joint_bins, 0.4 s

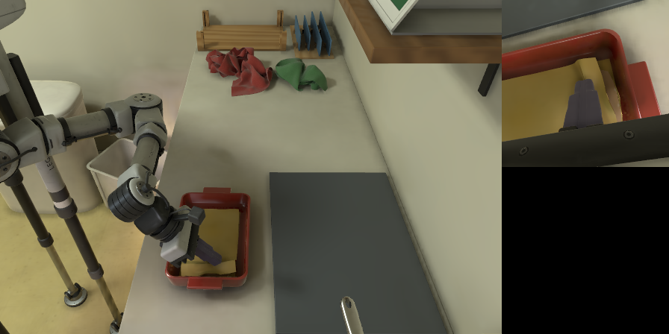R joints -80 81 89 134 135 93 -82, 699 152 917, 54 34 -77, 53 -85 0, 0. Torso joints 623. Base. Camera 1047 -235 1604, -42 64 -65, 84 55 0

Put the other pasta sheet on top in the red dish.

128 132 118 132 119 134 128 0 128 128 128 128
